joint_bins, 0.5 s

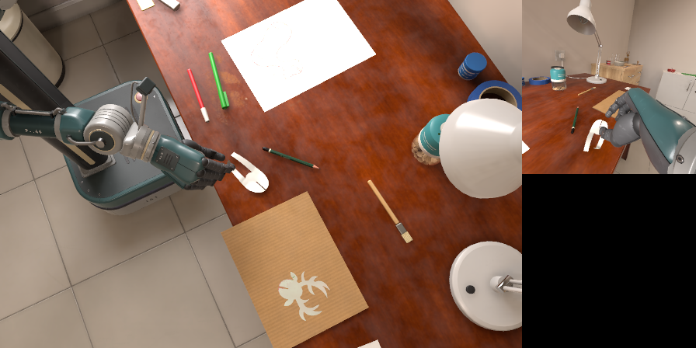R joints -47 -5 38 131 -10 -23 72, 258 -439 830, 67 -16 -72, 23 -88 41, 11, tips 15 28 125, 16 65 125, 6 44 74, -10 40 66, -21 39 60. Torso joints 685. Camera 214 -717 1650, 11 26 -96, 90 -44 -1

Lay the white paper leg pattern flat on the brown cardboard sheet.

147 124 110 139 98 53 165 28 128 128 128 128 128 128 128 128 128 128 128 128 128 128 128 128
